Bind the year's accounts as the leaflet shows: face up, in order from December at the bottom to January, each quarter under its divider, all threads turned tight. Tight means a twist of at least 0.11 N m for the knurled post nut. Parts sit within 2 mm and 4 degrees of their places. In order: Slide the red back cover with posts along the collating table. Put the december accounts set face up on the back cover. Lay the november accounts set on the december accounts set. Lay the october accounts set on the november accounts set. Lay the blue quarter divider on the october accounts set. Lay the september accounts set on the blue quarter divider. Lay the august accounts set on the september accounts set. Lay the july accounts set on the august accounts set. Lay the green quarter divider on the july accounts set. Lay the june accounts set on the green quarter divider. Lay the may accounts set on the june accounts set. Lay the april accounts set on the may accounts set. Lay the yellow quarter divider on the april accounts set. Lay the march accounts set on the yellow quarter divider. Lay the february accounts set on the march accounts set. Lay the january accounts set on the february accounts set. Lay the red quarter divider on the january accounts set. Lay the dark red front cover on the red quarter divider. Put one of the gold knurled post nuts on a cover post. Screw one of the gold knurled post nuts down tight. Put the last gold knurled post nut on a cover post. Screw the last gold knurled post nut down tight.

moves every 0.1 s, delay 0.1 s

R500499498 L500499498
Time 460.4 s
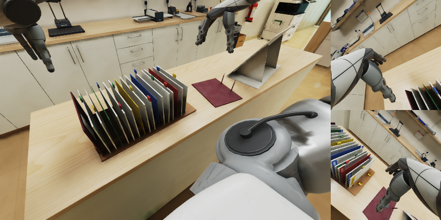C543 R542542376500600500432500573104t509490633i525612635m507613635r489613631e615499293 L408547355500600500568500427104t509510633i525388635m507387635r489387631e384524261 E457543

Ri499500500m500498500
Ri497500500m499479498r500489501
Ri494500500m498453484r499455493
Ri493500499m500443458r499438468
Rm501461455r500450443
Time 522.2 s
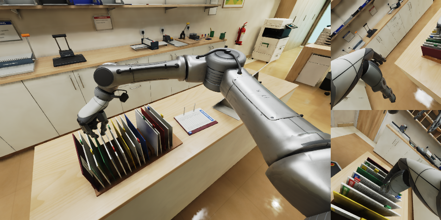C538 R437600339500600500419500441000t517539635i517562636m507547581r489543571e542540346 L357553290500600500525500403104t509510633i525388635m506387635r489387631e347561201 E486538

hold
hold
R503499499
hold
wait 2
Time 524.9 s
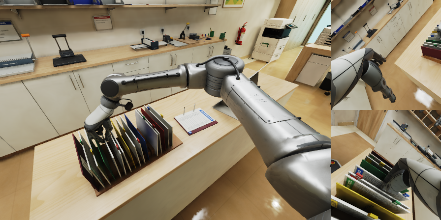C538 R439609340500600500419500441000t517544634i518557635m507547578r489544569e544545347 L357553290500600500525500403104t509510633i525388635m506387635r489387631e347561201 E486538

R501489499t506541476m500500497r500500497
R501477499t506541476i509460474m500500497r500500497
R502464499t505541476m500500497r500500497
R502450499t505540476m500500497r500501497e498475497
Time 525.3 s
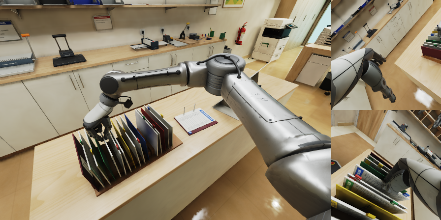C538 R439603340500600500419500441000t518544634i518557635m507547574r489544566e544541347 L357553290500600500525500403104t509510633i525388635m506387635r489387631e347561200 E486538

R502439499t505540476m500500497r500501497e497468495
R501432499t505540476i509459473m500500497r500501497e496465493
R501430499t505540477m500500497r500501498e494467492
R505431500502498499500t505540477m500501497r500501498e495467490
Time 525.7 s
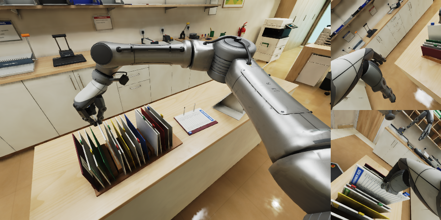C538 R439574341500600500419500441000t518545634i518558635m507547570r489545561e544526344 L357553290500600500525500403104t509510633i525388635m506387635r489387631e347561201 E486538

R511433503504496499500t505540477r500501499e497466489
R525447509508494498500t505540477r500501499
R543468517512491497500t505540477m500501499
R556489523516489496500t505540477e535491498
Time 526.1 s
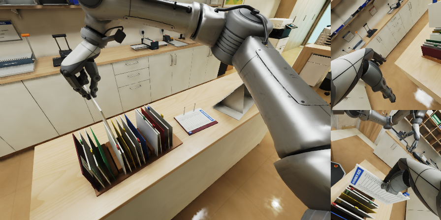C538 R449553345502599511424509435000t518545634i518558635m507549568r489546560e550515341 L357553290500600500525500403104t509510633i525388635m506387635r489387631e348561201 E486538

R561504525519487495500t505540477e540495498
R560512524520485494500t505540477e541499497
R559514523521485494500t505539477e543502496
R558514523521485494500t505539477e545503494
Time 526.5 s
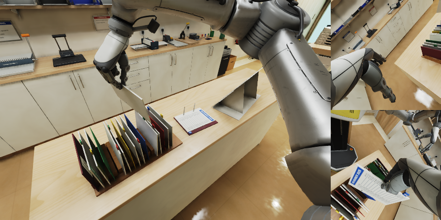C538 R472556356502592539439532427000t518545634i518558635m507549568r489546560e568514339 L357553290500600500525500403104t509510633i525388635m506387635r489387631e347560200 E486538

R560515523521485494500t505539477e548506492
R560516524521485494500t505540477e549509490
R560516524521485495500t505539477e551511486
R560515524521485495500t505539477
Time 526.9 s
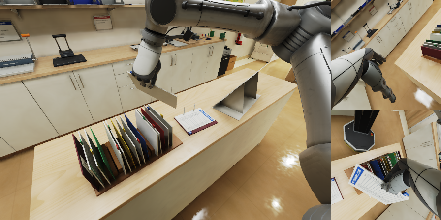C538 R493561366498579562456555429000t518545634i518558635m507549568r489546560e589517335 L357553290500600500525500403104t509510633i525388635m506387635r489387631e347561201 E486538

R560516524521485494500t505539477
R560516524521485494500t505539477
R560518523521485495500t505539477
R560521523522485495500t505539477e552518464
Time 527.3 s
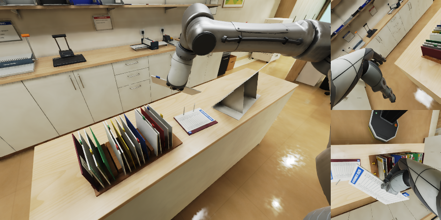C538 R517566378487558581475577441000t518545634i518558635m507549568r489546560e612524324 L356553290500600500525500403104t509510633i525388635m506387635r489387631e347561201 E486538

R558526522522485495500t505539477e549518461
R555534520522485495500t505539477e544520460
R551541518521485495500t505539477
R546549515521485495500t504539477
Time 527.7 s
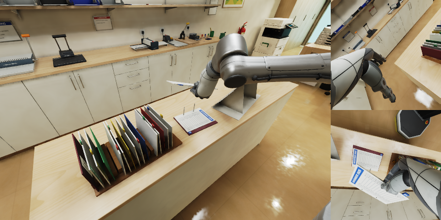C538 R541580389470530591493594467000t518545634i518558635m507549568r489546560e630532308 L356553290500600500525500403104t509510633i525388635m506387635r489387631e347561201 E486538

R540555511520486496500t504539477
R533561506517488496500t504539477
R526565501514490497500t504539477
R517564497509493498500t504539477
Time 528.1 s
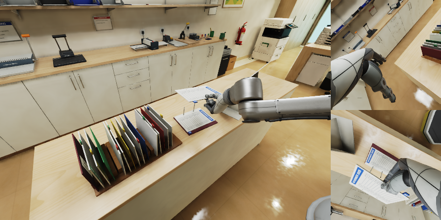C538 R554603393456510589502599490000t518545634i518558635m507549568r489546560e638544299 L356553290500600500525500403104t509510633i525388635m506387635r489387631e346561201 E486538

R510557495505496499500t504539477
R505543495t504539477
R502527496t504539477
R501515497t504539477
